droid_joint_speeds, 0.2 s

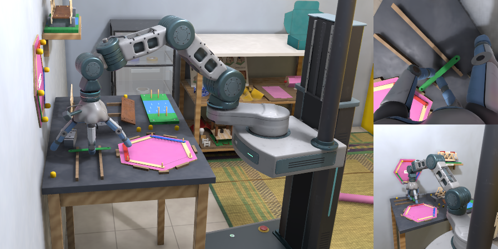R joints 27 -34 38 75 1 66 105, 683 -19 811, 1 0 -100, -15 -99 0, 10, tips 0 -15 157, 114 0 146, 0 15 157, -113 0 146. Torso joints 463. Camera 903 1321 1442, -34 -86 -38, -93 35 4

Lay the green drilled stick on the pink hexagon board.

[0.14, -0.31, -0.55, 0.53, 0.10, -0.21, -0.04, 1.00, 0.000, 0.000, 0.000, 0.000, 0.000, 0.000, 0.000, 0.000, 0.000, 0.000, 0.000, 0.000, 0.000]
